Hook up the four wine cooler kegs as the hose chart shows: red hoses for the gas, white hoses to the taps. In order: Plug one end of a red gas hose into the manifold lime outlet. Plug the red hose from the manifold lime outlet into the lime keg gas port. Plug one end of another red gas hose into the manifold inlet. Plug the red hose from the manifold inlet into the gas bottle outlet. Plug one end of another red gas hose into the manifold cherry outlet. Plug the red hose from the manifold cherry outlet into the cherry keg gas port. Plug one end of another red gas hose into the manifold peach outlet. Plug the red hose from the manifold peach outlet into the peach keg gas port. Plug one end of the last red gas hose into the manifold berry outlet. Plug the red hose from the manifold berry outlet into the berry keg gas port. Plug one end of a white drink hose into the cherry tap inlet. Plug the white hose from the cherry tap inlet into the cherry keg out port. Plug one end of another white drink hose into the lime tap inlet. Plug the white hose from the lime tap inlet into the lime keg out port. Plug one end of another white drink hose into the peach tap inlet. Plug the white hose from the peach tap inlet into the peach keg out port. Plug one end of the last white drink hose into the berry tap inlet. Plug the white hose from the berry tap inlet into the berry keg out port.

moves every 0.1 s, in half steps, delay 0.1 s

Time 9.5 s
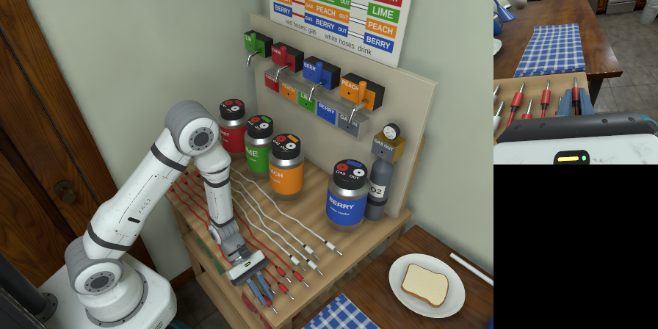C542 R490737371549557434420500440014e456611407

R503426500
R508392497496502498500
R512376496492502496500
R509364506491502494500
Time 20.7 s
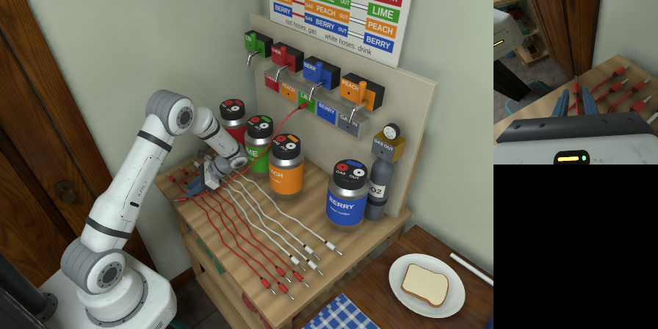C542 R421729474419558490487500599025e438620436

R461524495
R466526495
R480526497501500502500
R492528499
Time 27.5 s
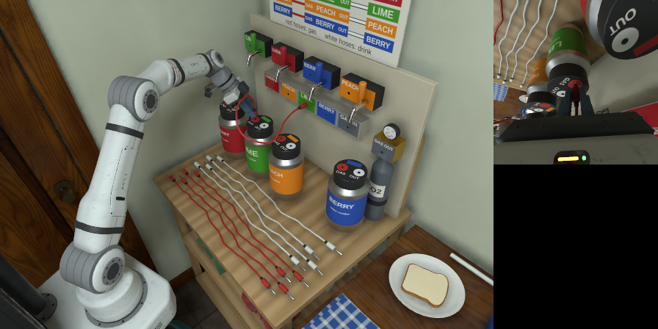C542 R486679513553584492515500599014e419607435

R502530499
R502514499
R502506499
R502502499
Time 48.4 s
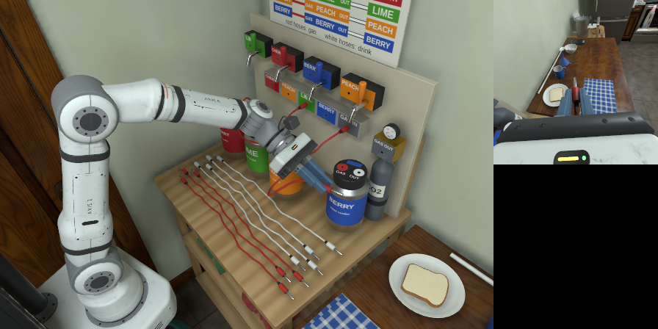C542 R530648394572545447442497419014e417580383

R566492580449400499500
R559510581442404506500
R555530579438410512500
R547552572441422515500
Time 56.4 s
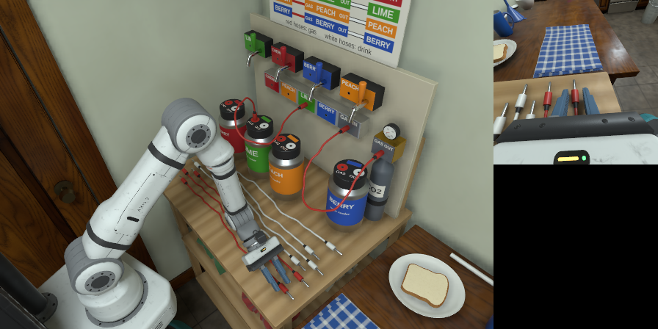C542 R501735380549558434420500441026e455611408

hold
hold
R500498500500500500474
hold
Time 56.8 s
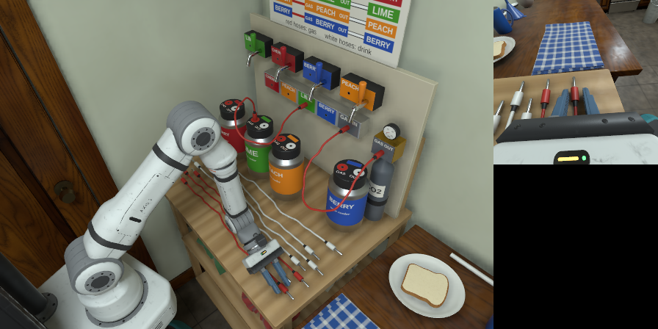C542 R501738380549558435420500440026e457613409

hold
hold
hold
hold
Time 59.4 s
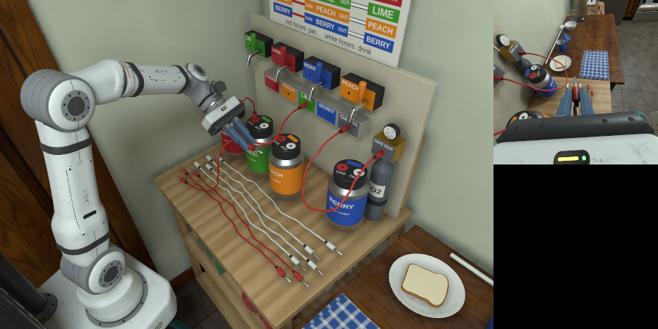C542 R486648437563561452438502422014e404579392

R546488643496448498500
R526492649494444499500
R501496650494436499500
R481502650496430501500
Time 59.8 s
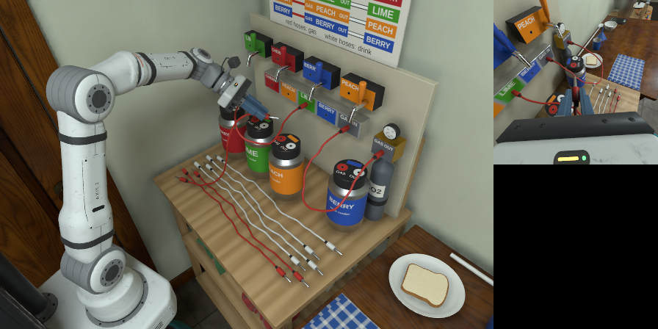C542 R496645466576560475469500405014e409583403

R462506648493428500500
R448508646492426499500
R441512643492426496500
R446518640491430494500
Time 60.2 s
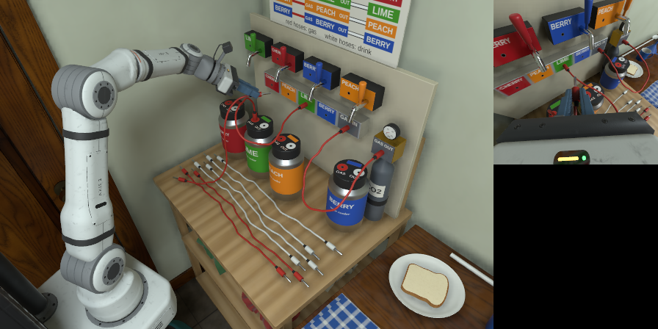C542 R490646496580559511518494402014e407585408

R464540631491442494500
R488564620494458495500
R520584593498476497500
R544590564
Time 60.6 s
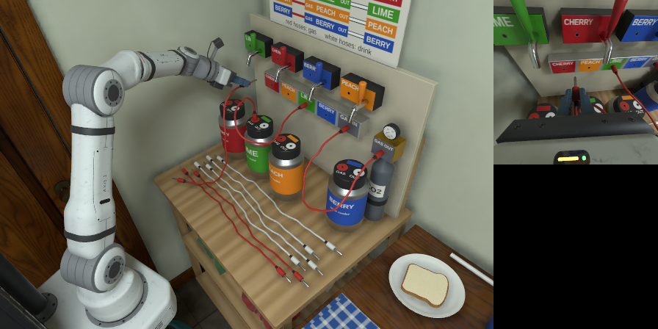C542 R482653523572558538555487417014e409591418

R554570544
R548540534
R529516521
hold
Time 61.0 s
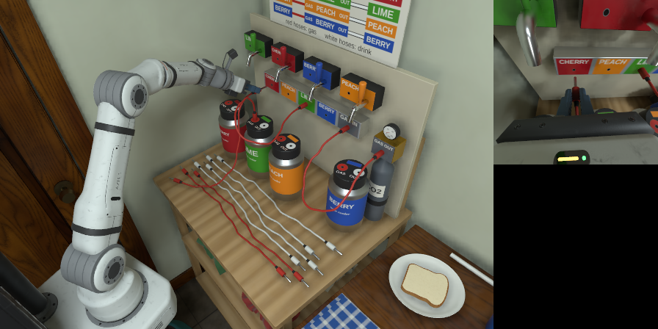C542 R491666534570558541558486420014e416601430

hold
hold
hold
hold
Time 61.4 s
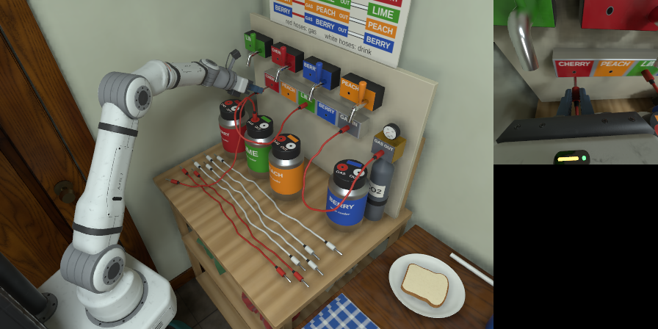C542 R493667535571558541558486420014e417602431

hold
hold
hold
hold
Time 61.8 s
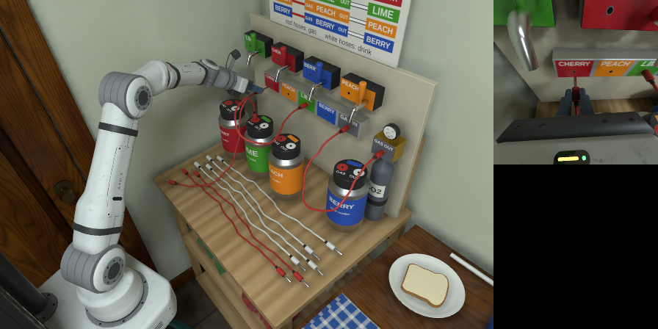C542 R493667535571558541558486420014e417602431

hold
hold
hold
hold
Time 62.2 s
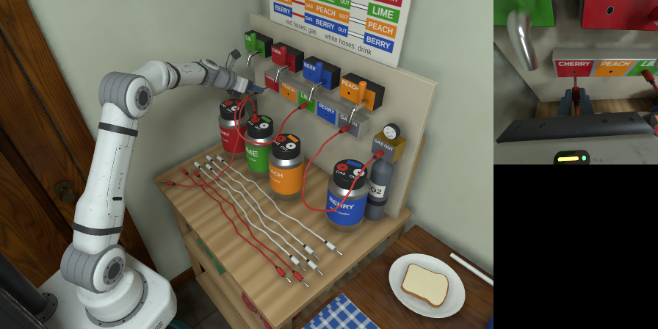C542 R493667535571558541558486420014e417602431

R506500505500498500500
R512502509500496500500
R514502509500496500500
R512500509
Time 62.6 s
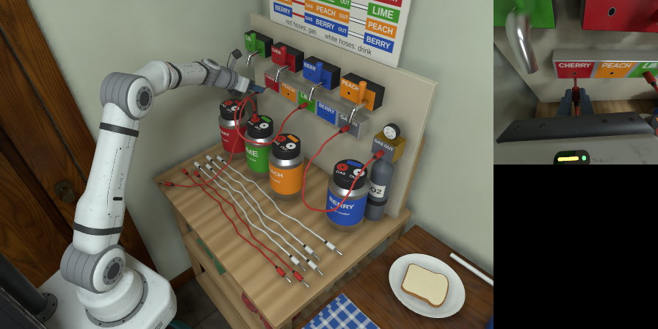C542 R494667536570558542559486420014e418603431

R512498509
R512500509
R509500506
hold
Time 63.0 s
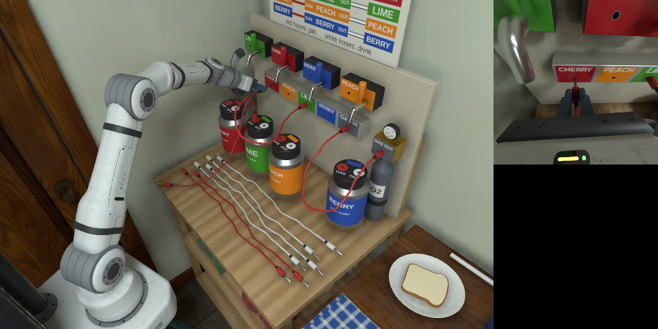C542 R496667538570558543560486421014e419605433

hold
hold
R501500502
R508500507
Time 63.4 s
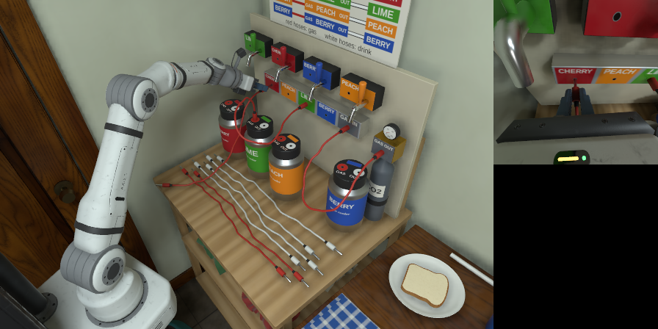C542 R497667538570558543560486421014e419605433

R517500512
R522500516
R529500521
R529502521
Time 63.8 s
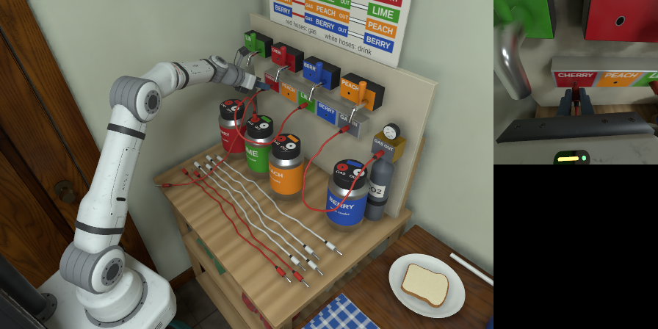C542 R499667540569559542560486421015e421607434

R533502523
R529502521
R517502512
R505502504
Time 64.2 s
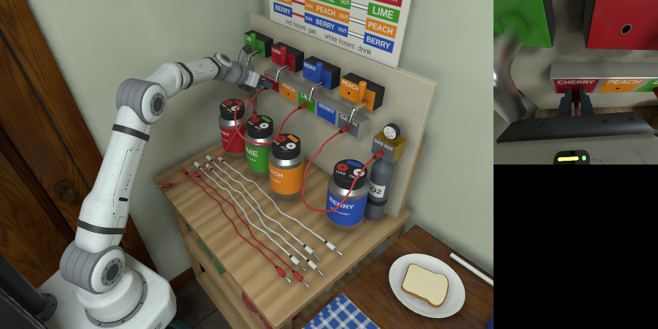C542 R502667542569559542560486421014e423610437

R499502498
hold
R499502498
hold
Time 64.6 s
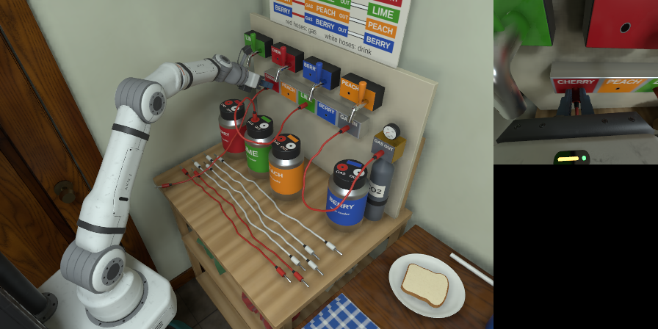C542 R502667542570558543560486421014e422609436

hold
hold
R500500500
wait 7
R500500500500500500516
hold
hold
hold
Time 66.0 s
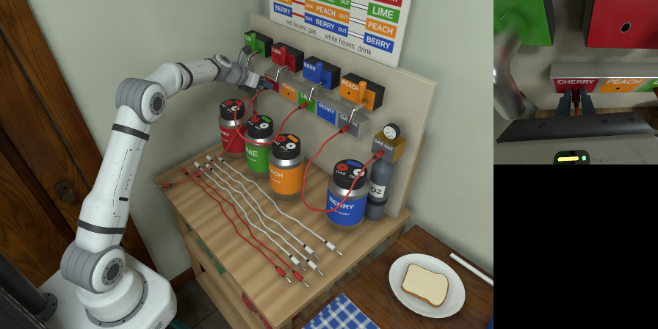C542 R502667542570558542560486421022e422609436

R495494496
R475476481502500499500
R452454464
R434428450
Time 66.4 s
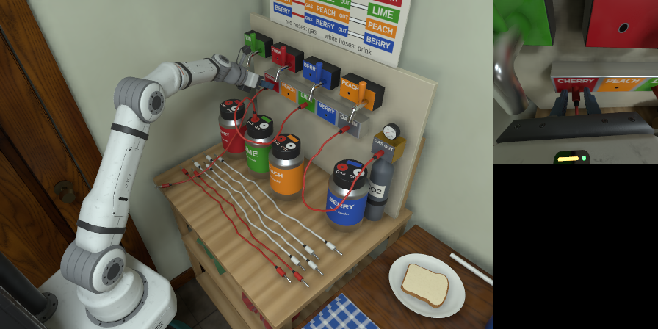C542 R500666541570558543560486421030e421607434

R429418446502504503500
R432418451518518517500
R435426454533534533495
R428434452548550549500
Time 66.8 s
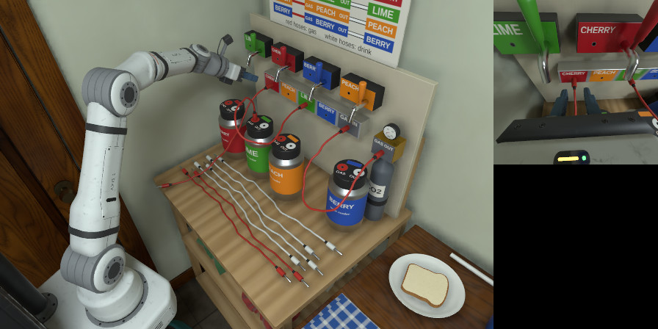C542 R484648529569558543554498416030e410591419

R413444446553560560500
R397464440551564567500
R384484440546566573500
R377504441538570576500
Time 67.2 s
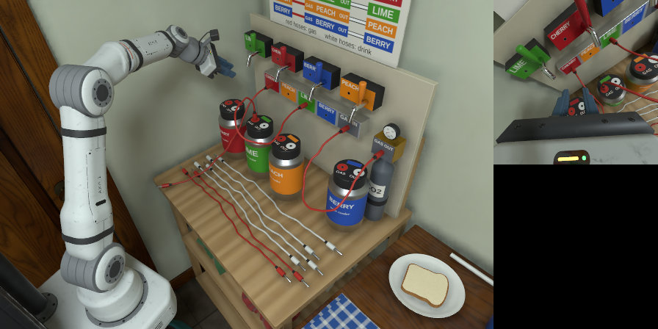C542 R468639519561569540514540409025e404585409

R373516439531572577500
R371526440523574576500
R372536441514576577500
R379556447501578577500
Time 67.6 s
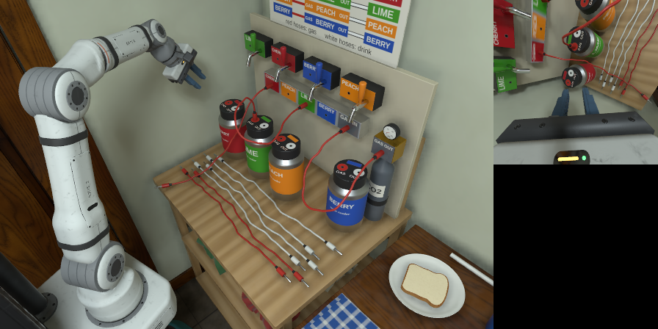C542 R443641506538586533447550431025e398580398

R391574453489580574500
R406590463477582568500
R423600471469584564500
R440606478461584560500
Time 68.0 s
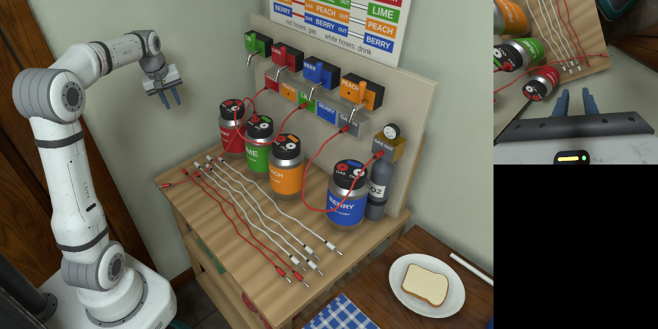C542 R420655497504598517403508476025e397580398

R453606485455584557500
R465606494450584550500
R470604497446582548500
R474600499442580546500
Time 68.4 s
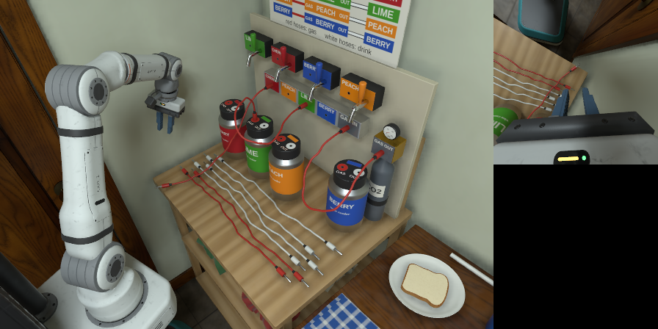C542 R409677493468595495412473538025e403587414

R477598500438576545500
R477594500436572541500
R478590501438564540500
R482588503450546530500
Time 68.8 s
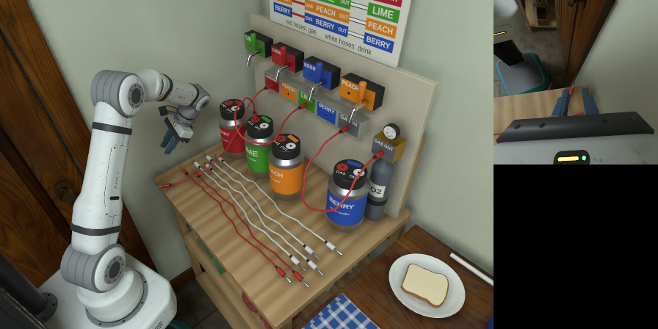C542 R404700493431571484462484591025e418606435

R487590503467530520500
R490592500486514508500
R494592499497504502500
R497580500
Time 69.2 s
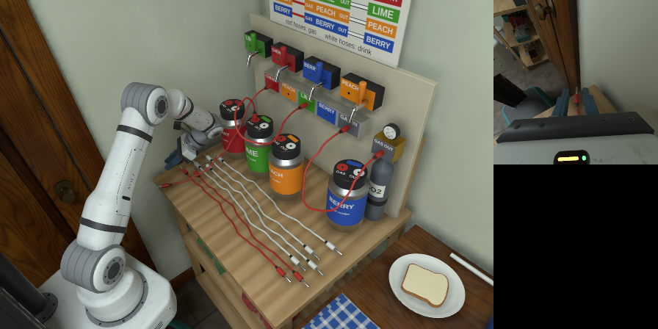C542 R401719494420558485481500598025e423620445

R500562500
R500532500
R500510500
hold
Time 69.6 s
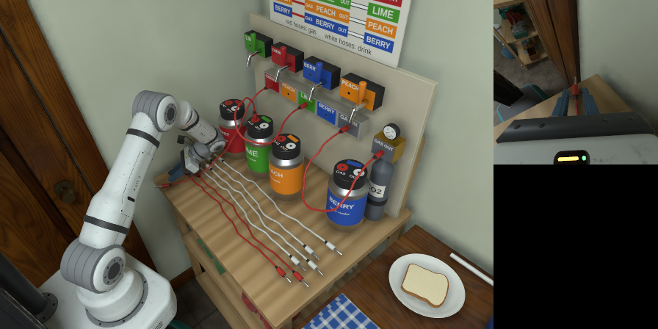C542 R401729494420558485481500598025e424625448

hold
hold
R499500498
R486508495
R471516492
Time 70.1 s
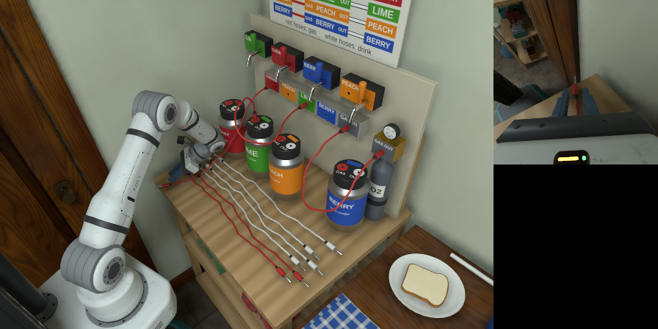C542 R401730494420558485481500598025e424625448

R467524490498500501500
R473526491
R484528495
R493526498
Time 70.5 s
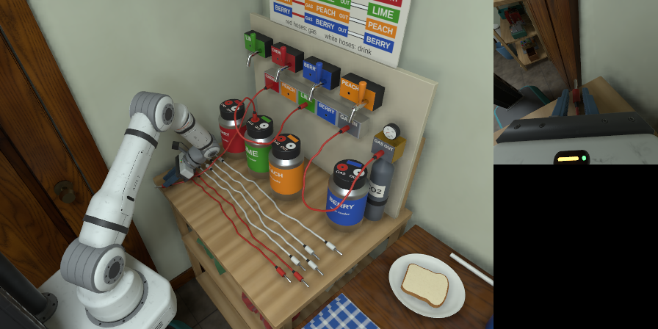C542 R395735492419557484481500598025e422627449

R499516498
hold
hold
R500500500500500500475
hold
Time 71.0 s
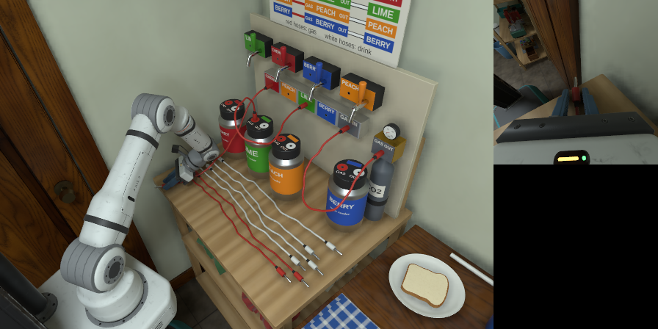C542 R394737492420557484481500598025e422629451

hold
hold
hold
hold
R499466498
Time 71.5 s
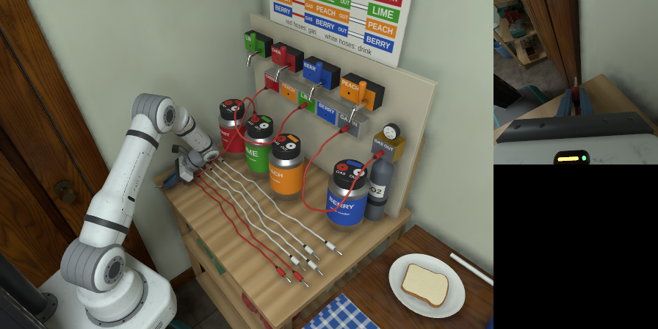C542 R394738492419557484481500598014e422629451

R499430498
R492398493494502492500
R489386488487504483500
R495374496483508475500
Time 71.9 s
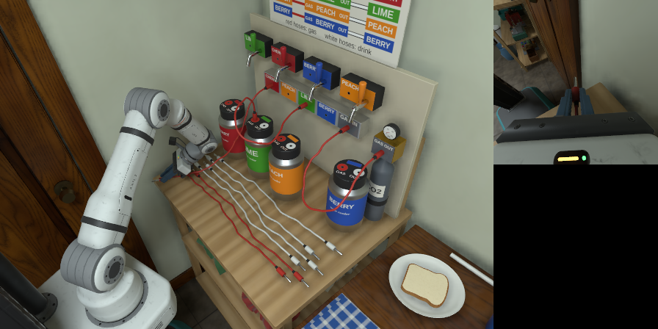C542 R394725491421559484482502598014e419620446

R507370510484514469500
R525370526488520464500
R536374538491524462500
R545378546496530462500
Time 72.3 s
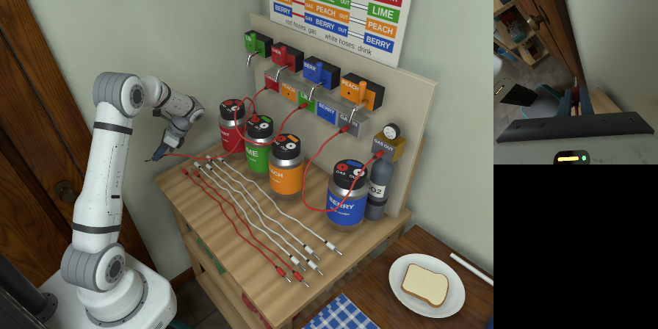C542 R395699493433573484494516599014e411601432

R549380551499534463500
R551380554500538464500
R552380556502542466500
R556384558506548468500
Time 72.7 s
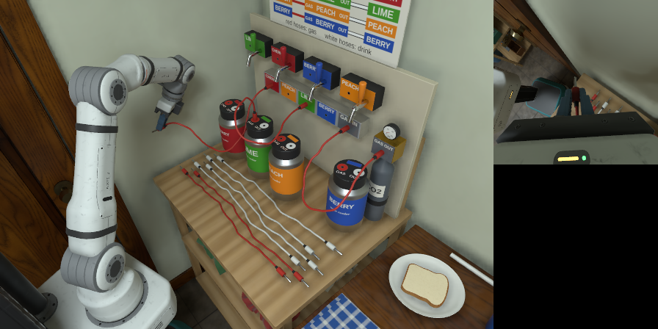C542 R406670504455589498526515596014e406591420

R563388560510548470500
R571402564516534468500
R582422568519514463500
R591446569523476447500
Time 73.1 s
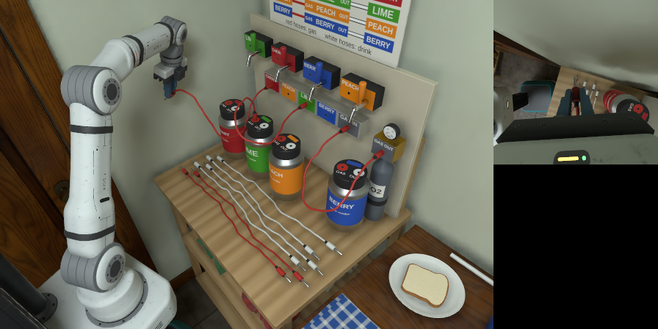C542 R418650515475596513552501585014e406591419

R595464568520442434500
R597480567511424426500
R601492566502422423500
R603504565492424423500
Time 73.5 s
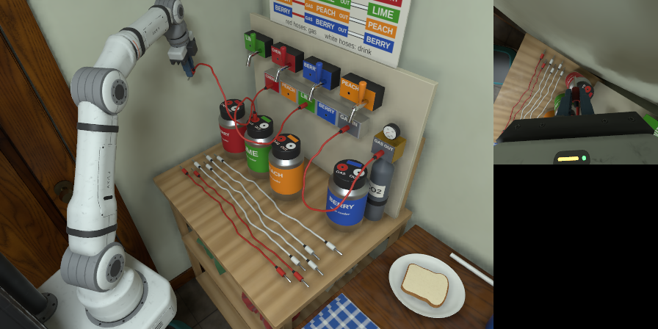C542 R438641529510596525517473595014e406595426

R595512561483428428500
R576528550477438440500
R555544536478452454500
R532564519485472474500
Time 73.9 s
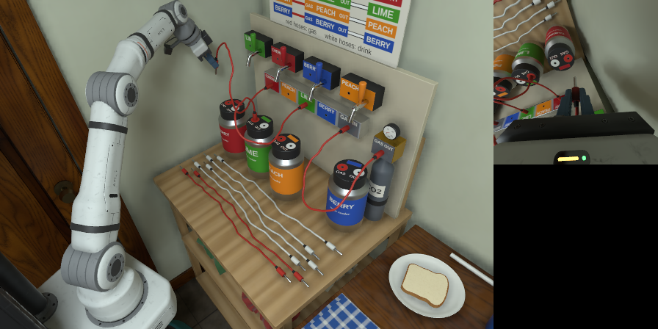C542 R457643541542586529459489591014e408603435

R513578507
R503586500
R500586500
R499574498
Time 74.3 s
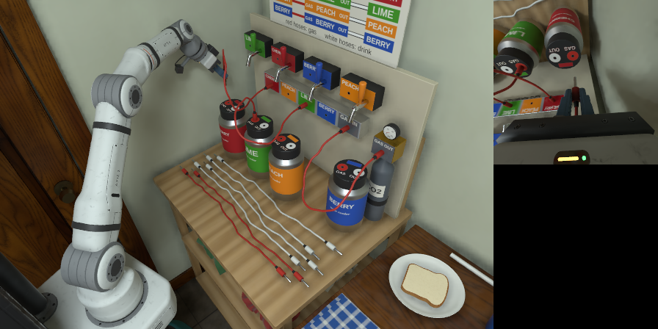C542 R461658544548583529448500585014e409606438

R499558498
R499532498
R499512498
hold
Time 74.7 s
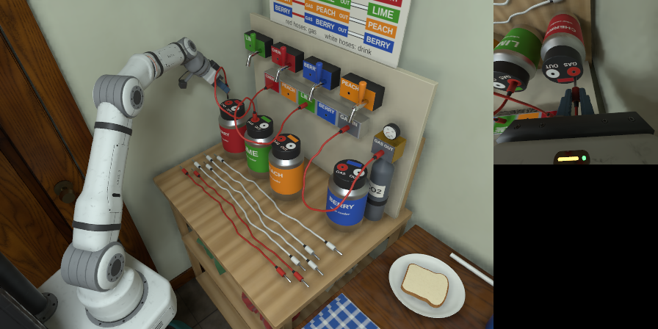C542 R461670544548583529448500585014e409607439

hold
R500498500
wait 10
R502506499500500497500
R502514496499500496500
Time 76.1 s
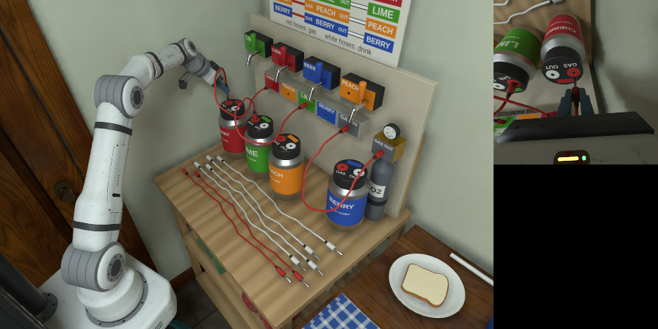C542 R461670544548583529448500585014e409607439

R502516496
R500514500
R500514500
R500516500
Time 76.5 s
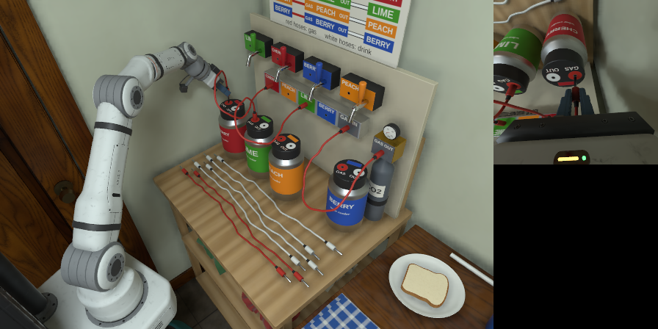C542 R462673544550582529448501585014e409607439

hold
hold
R502500499
hold
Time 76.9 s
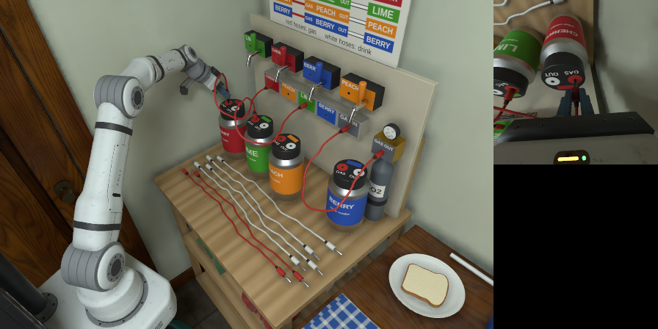C542 R461675544549582529448501585014e409608439

hold
R500510500
R500520500
R500528500
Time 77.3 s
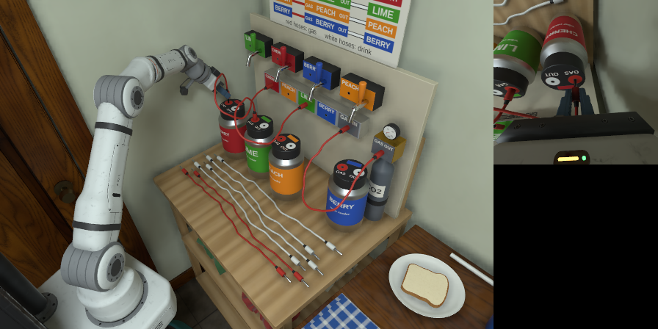C542 R461676544549582529448501585014e409608439

R500536500
R500536500
R500542500
hold
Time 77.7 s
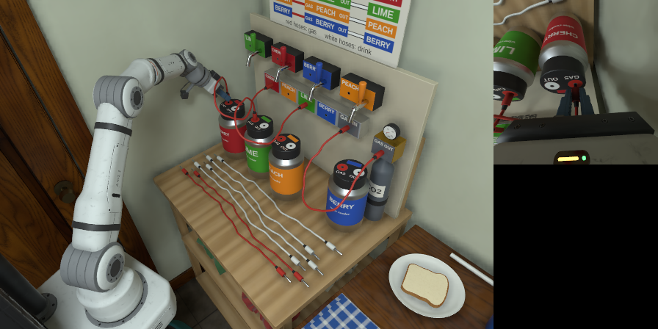C542 R461678544551581530448501585014e409608440

hold
R502510499
R501502502
hold
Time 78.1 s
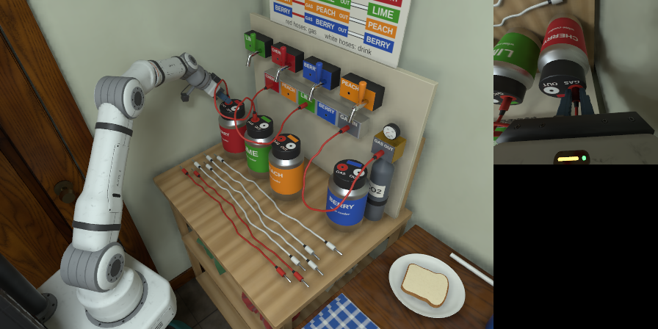C542 R461681544551581530448501585014e409609440

hold
hold
R500502500498500501516
hold
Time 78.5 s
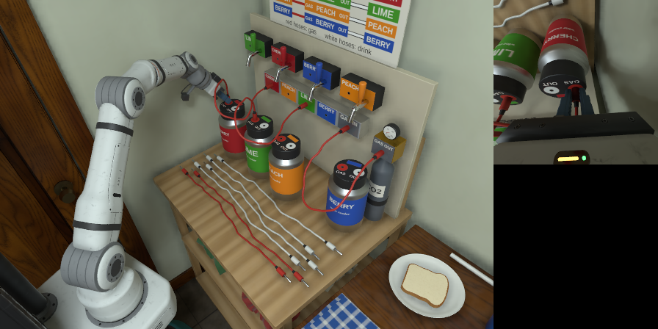C542 R461681544550582529448501585014e409609440

hold
R500498500
R500478500
R500446500
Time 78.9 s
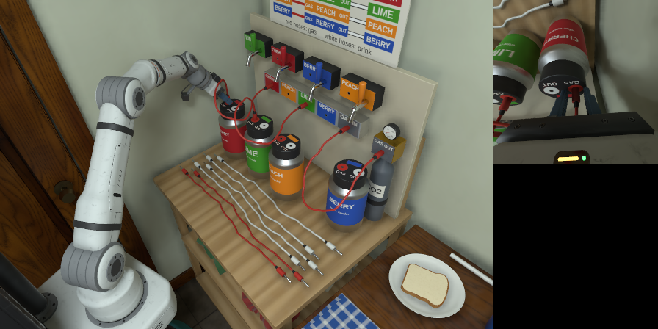C542 R461681544550582528448502585030e409609441

R498412497
R488392491
R471386482499494496500
R449388469493482488500
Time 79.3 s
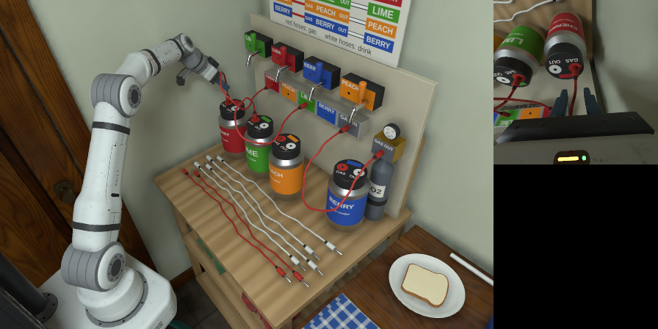C542 R460663543550582529448502585030e408605437

R439398443485472481496
R444414414479466479500
R469440387473468478500
R501470369467474480500
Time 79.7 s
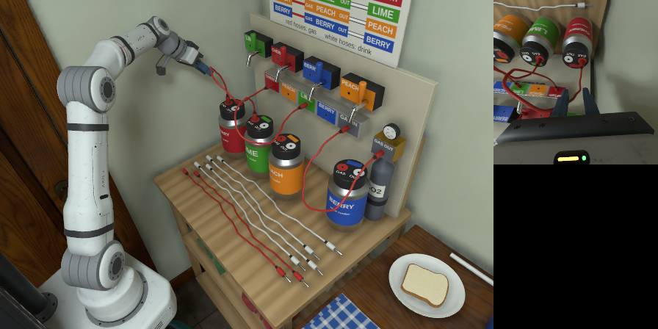C542 R449643529554578531433519572026e400592423

R523496359463478481500
R534506356460480480500
R535508355461480482500
R535508355459482483500
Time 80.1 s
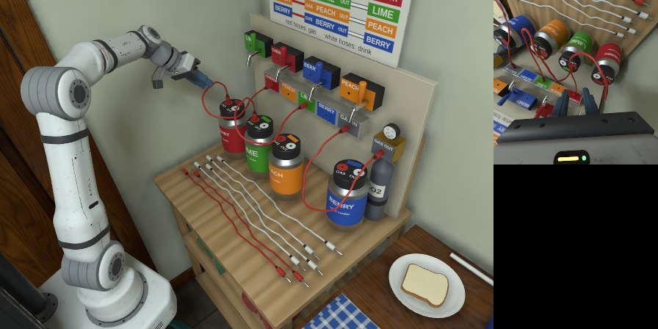C542 R453641500561576521427545551026e397581402

R538512355461484485500
R539516357459486486500
R539524357457486487500
R542536360456488491500
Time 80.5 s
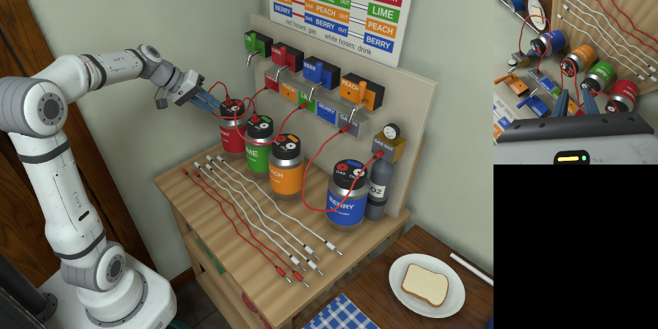C542 R460644470568573508428564527026e394576383

R544552366452490494500
R544566373448490497500
R545580380444490502500
R545590388440492508500
